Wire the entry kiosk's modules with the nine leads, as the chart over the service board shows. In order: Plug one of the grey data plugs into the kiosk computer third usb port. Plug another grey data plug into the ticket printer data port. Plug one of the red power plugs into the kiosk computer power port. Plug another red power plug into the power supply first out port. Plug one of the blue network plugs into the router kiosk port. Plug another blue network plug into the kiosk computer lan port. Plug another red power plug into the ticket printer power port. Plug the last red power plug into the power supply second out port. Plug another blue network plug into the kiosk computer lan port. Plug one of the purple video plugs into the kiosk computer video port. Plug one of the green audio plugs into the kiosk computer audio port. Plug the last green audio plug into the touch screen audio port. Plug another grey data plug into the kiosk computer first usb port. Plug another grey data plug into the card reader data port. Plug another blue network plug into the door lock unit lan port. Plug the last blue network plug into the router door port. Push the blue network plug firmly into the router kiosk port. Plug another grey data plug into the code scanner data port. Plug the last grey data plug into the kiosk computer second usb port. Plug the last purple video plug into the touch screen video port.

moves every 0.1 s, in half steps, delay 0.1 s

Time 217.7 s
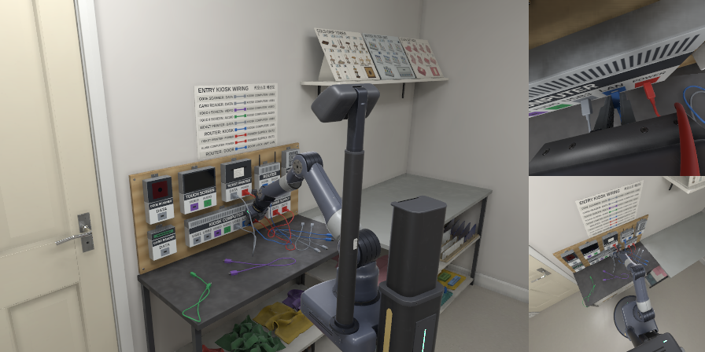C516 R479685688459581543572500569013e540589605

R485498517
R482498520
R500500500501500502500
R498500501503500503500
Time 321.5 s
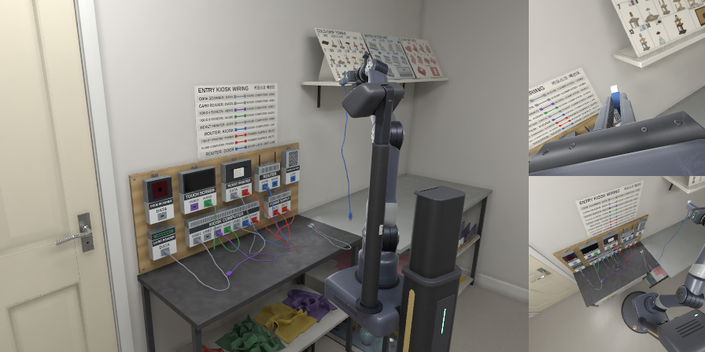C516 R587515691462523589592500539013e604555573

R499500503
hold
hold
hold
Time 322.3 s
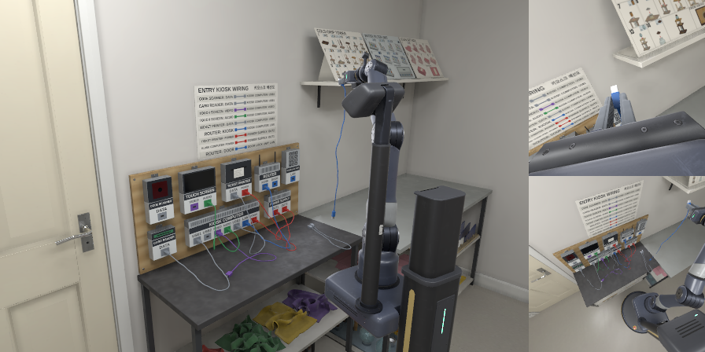C516 R587515691462523589592500539013e604555573

hold
hold
hold
R486502493498492501500
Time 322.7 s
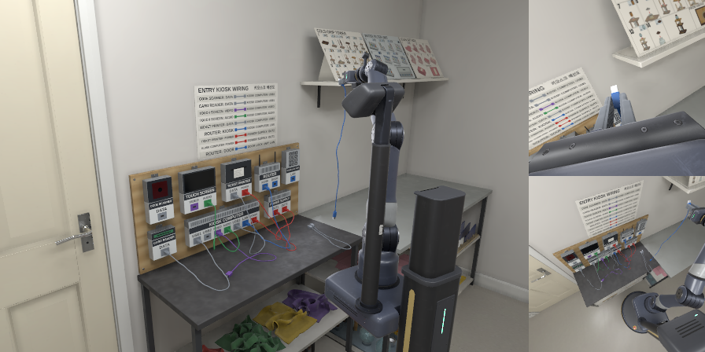C516 R587515691462523589592500539013e604555573

R468504485498480501500
R450508477500464500500
R433512469500452500500
R427516463500446500500
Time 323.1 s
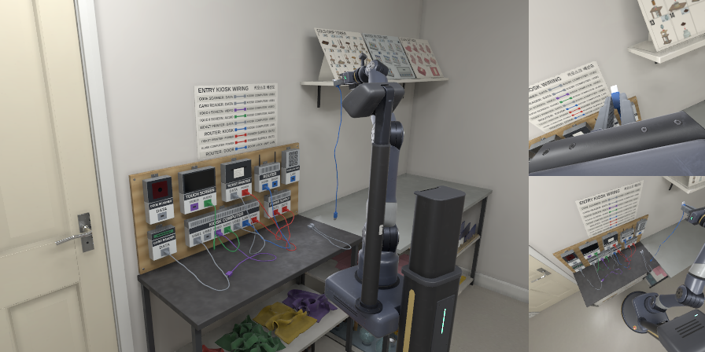C516 R576517686442524578580500560013e604555574

R425524459500444500500
R433546456500446500500
R437570450500446500500
R442592444500446500500
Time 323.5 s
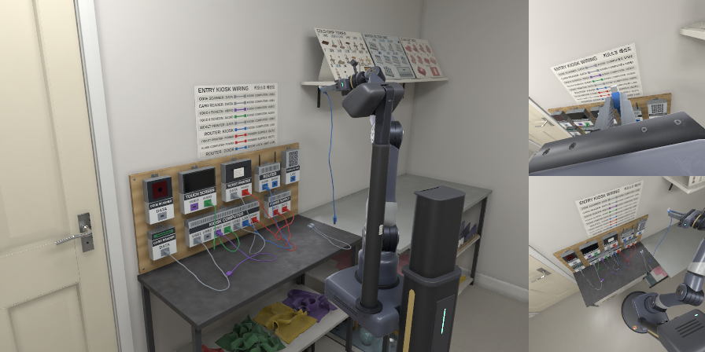C516 R561527677416524549550500586013e604555575

R443606439500448500500
R432594428500452500500
R421568418499456498500
R410540407499464498500
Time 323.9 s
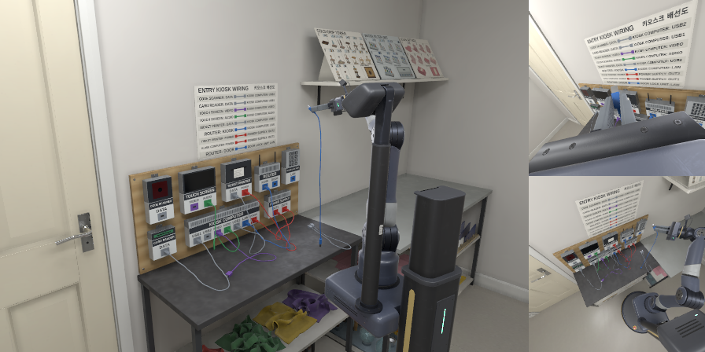C516 R546546662404523517517500598013e604555571

R407520404499470498500
R419514418501478497500
R441518444501484497500
R468528479500492496500
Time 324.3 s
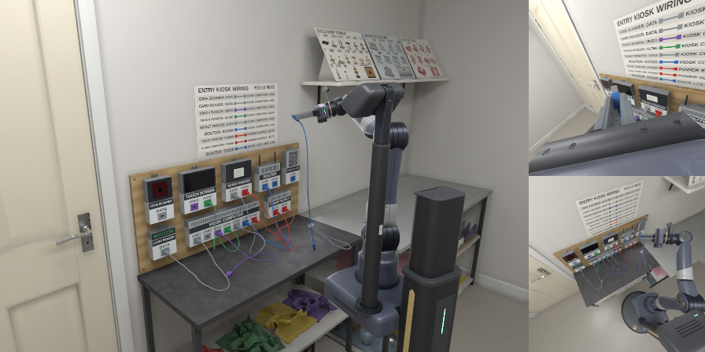C516 R528550645403524500500500600013e605555565

R491542510500500494500
R514558544499506492500
R530576570499512487500
R542588587498516486500
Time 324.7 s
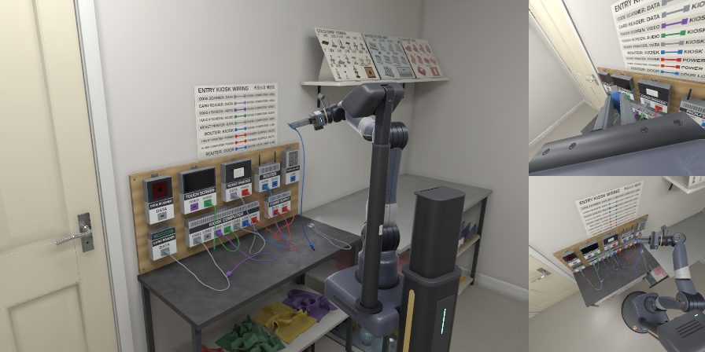C516 R530563653405531503503500600013e604555569

R546592591498520486500
R547594595500522483500
R547594600499524481500
R547590604495528478500
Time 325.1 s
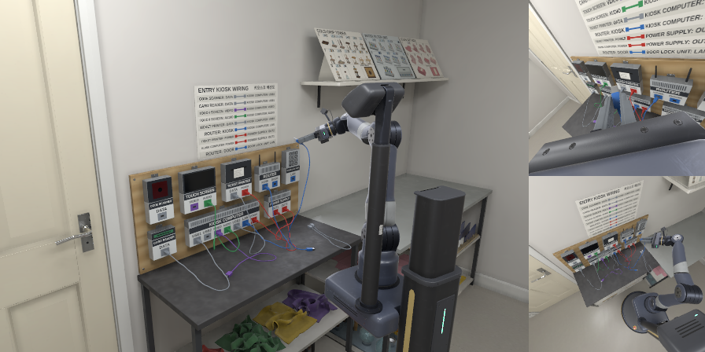C516 R540583673411542517518500598013e603555580

R548586608494532474500
R549582614491538471500
R547578617487542469500
R547576617485544467500
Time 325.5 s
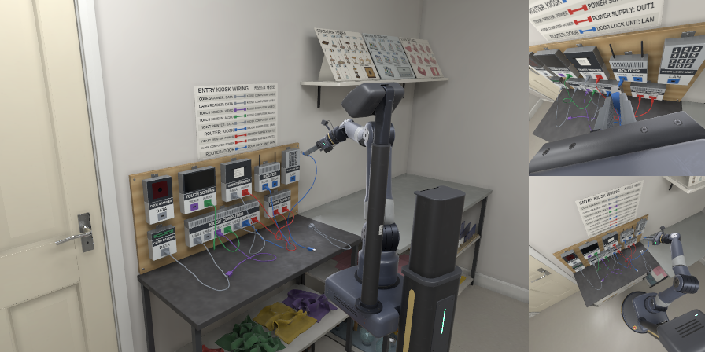C516 R551602697428561534543501590013e601558594

R545576616483544470500
R536582610482540473500
R523588605484536476500
R500596591490526485500
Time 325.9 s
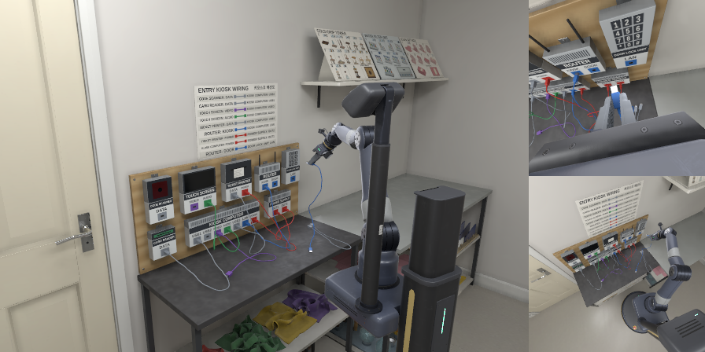C516 R559620721454578541567501574013e598566613

R475602577494516491500
R454600568497508497500
R445586561
R447556550
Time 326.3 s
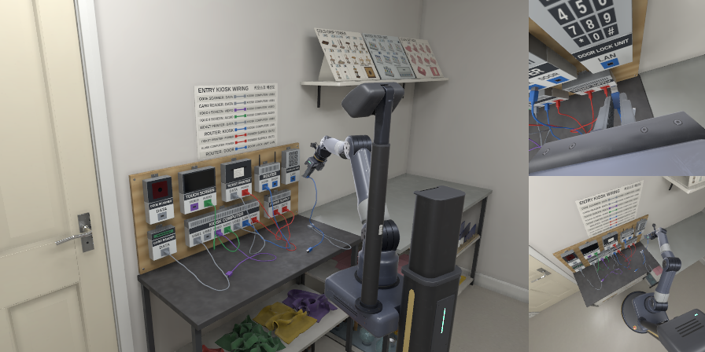C516 R551641737460582541572501569013e591579630

R459524536
R475504519
hold
hold
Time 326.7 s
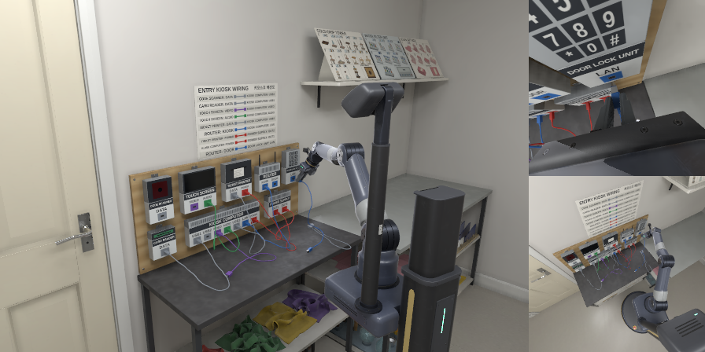C516 R546645742460581542573501569013e588585636

hold
hold
R502498499
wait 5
R501496497
hold
hold
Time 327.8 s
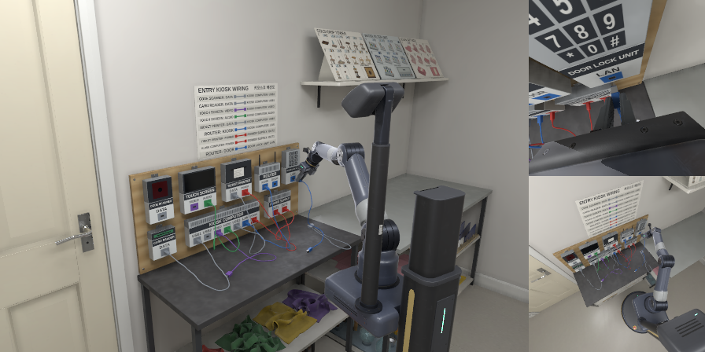C516 R546645742459581542572501569013e588585635

R501498497
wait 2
R499498503
R496498506
R494500507502500499500
R494498507
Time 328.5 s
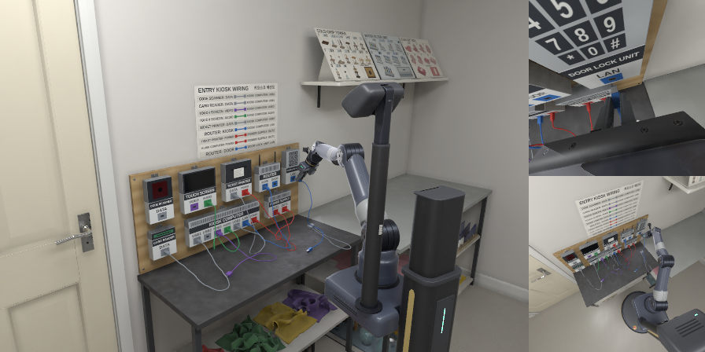C516 R545645743460581542572501569013e588586636

R492496507
R492498507
R493500505
R493498505
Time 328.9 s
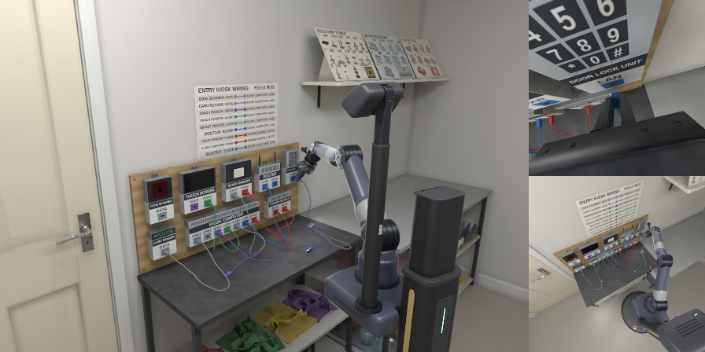C516 R543645745460581543573500569013e587588638

R492498507
R492498507
R492500507500500500500
R490500508
